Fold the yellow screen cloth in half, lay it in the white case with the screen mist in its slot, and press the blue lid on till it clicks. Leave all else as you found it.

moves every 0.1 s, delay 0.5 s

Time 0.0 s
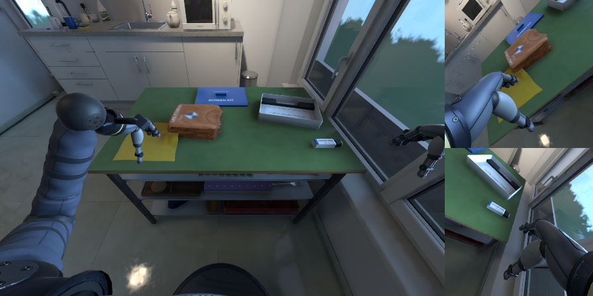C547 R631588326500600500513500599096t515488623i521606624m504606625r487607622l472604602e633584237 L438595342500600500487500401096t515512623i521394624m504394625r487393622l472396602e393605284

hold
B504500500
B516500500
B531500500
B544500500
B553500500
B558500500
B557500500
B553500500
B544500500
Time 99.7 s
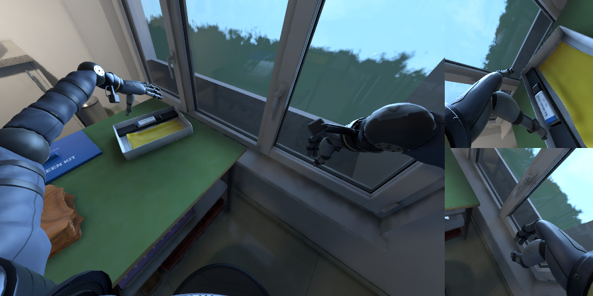C547 R565589326500600500513500599022t515528624i523566625m506566626r490540566l478539559e632548260 L407599412484594531420506440096t536527616i524368609m504362615r482356598l462377585e392563307

hold
Li500502501m500500494l500501492
Lr500500498l500500498
Lr500500498l500500498
L498500499t500494501i500504501l500500497
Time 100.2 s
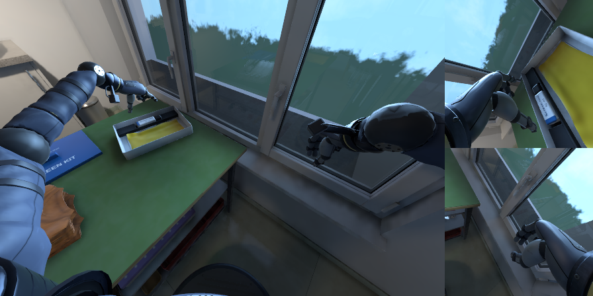C547 R565589326500600500513500599022t515528624i523566625m506566626r490540566l478539559e632548260 L407600412484594531420506440073t517512623i515393623m506456580r490460574l479460571e392563307

L491500493i500504501
L481500486499499500500i500504501
L470500478498497499500i499503501
L464501472498496499500
L460501469498496499500
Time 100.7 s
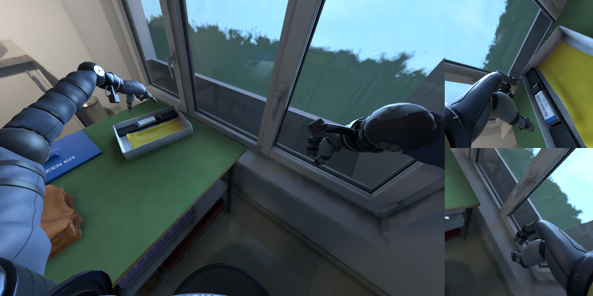C547 R565589326500600500513500599022t515528624i523566625m506566626r490540566l478539559e632548260 L407600412484594531420506440070t515511623i516396624m506456574r490460566l479461561e391563307

L459501468497497499500
L458501468497497499500
L459501468497496499500
L459501468497496499500
L458500468497496499500
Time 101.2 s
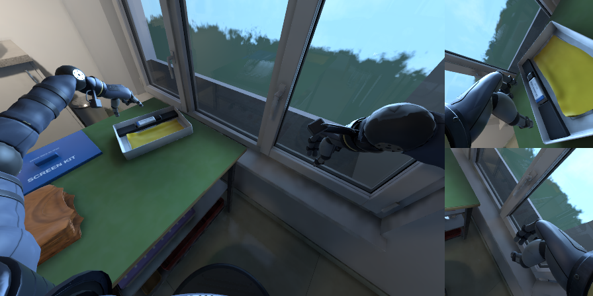C547 R565589326500600500513500599022t515528624i523566625m506566626r490540566l478539559e632548260 L391600400483594528423505436063t515506624i515401626m506456574r490460566l479461560e380563295

L458501468497496499500
L459501468497496499500
L459501469498496499500
L458502468497497499500
L458501468497497499500
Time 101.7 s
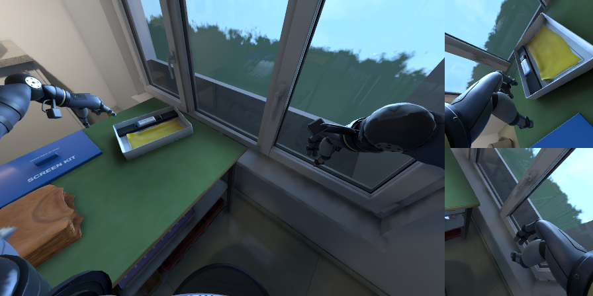C547 R565589326500600500513500599022t515528624i523566625m506566626r490540566l478539559e632548260 L369601382483596522428503431063t515506624i515401626m506456574r490460566l479461560e370562280

L459501469497496499500
L461501470498496499500
L464502472498497500500
L470509477498497500500
L478516483498498500500
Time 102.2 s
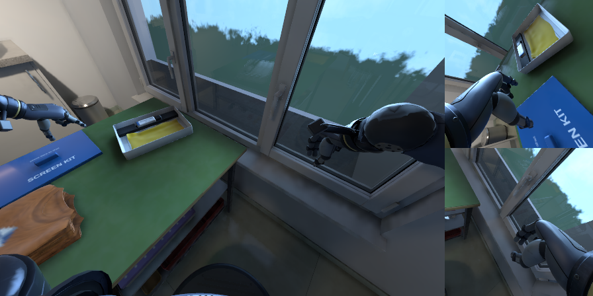C547 R565589326500600500513500599022t515528624i523566625m506566626r490540566l478539559e632548260 L346601364484597516433501426063t515506624i515401626m506456574r490460566l479461560e366559269

L488520491
L497519498
L501512500
hold
hold
